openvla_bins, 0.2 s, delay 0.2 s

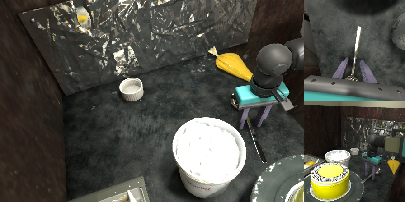R 314 72 732, 12 63 77, -99 15 3, 47. Camera 646, -12 -65 -75

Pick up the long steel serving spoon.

128 128 128 128 128 128 17
